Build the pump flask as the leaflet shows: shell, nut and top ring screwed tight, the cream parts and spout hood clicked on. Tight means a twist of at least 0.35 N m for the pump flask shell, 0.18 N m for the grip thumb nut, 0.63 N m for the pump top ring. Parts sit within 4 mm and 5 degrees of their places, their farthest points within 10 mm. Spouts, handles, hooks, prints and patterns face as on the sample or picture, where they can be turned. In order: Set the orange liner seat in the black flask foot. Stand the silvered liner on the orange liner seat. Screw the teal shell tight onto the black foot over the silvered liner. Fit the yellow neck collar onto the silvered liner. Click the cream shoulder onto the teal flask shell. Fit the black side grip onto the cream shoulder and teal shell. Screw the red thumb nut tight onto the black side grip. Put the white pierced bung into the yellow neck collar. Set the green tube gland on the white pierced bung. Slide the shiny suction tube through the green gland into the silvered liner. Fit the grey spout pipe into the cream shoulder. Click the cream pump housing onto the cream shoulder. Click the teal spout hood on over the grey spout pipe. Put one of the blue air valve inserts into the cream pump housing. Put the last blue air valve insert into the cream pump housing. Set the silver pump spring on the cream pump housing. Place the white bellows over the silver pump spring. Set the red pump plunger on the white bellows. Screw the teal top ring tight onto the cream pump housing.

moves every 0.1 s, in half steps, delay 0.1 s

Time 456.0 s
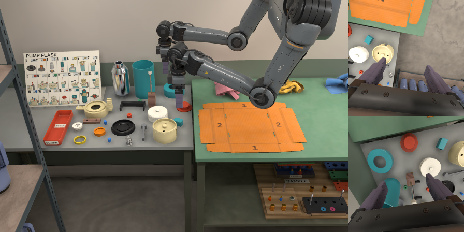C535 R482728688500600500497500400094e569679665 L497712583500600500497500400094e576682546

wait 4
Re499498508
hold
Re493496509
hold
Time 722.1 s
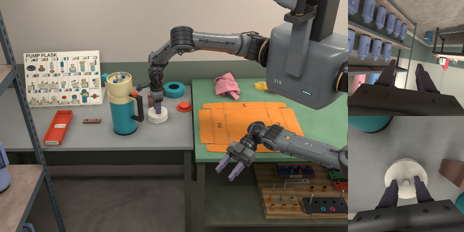C535 R469774657500600500476500597029e502655611 L535740497433539437569500427049e635703469

hold
hold
hold
R500492500
R498478500
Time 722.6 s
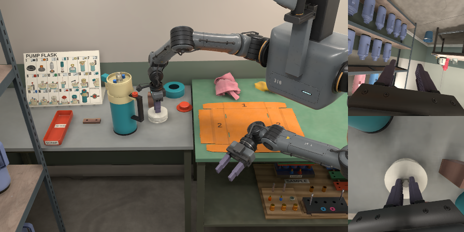C535 R469774657500600500476500597019e502654611 L535740497433539437569500427049e635703469

R494456497
R491434495
R483414492500498500500
R479400489500496500500e527436495
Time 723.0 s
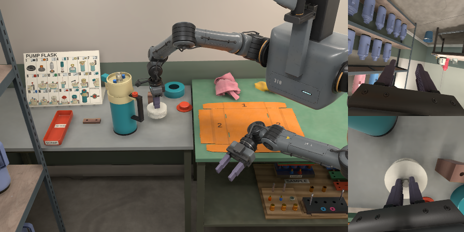C535 R467762656500600500476499597019e505645608 L535740497433539437569500427049e635703469

R477392487500496498500e532432498
R477392489500496498500
R479392489500496500500
R477390487500496500500
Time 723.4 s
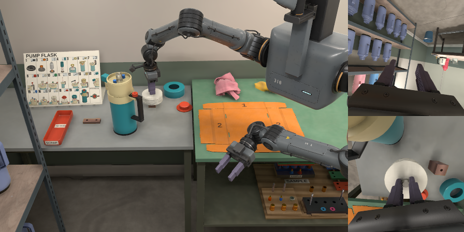C535 R462738654500600501473499596019e513631608 L535740498433539437569500427049e635703469

R477392487498496500500
R477392487500496500500
R477392489500496500500
R477392487500496500500
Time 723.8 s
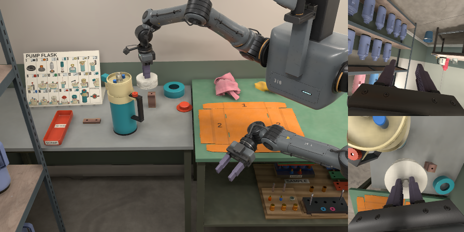C535 R457713651500600501470499595019e520620611 L535740498433539437569500427049e635703469

R468398484500496498500
R453408474500496498500
R434430466500496500500
R417462455500494500500
